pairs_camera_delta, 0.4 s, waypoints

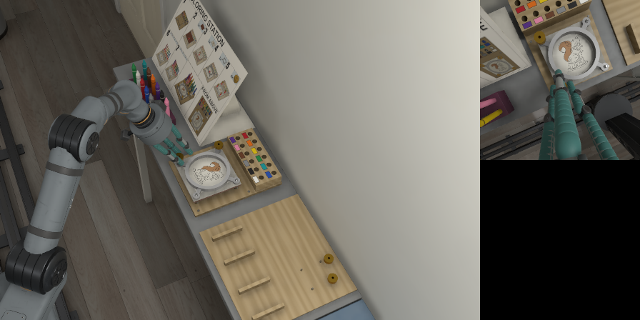R -168 -16 1693, 41 47 78, 66 43 -61, 30. Base. Camera 2295, 4 -59 -81

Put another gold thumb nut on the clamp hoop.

position x=-1 y=+4 z=+6 rotation rx=-0.1 ry=+0.1 rz=-0.2 grip=-6 | base forward=+0 left=+0 turn_left=+0.0
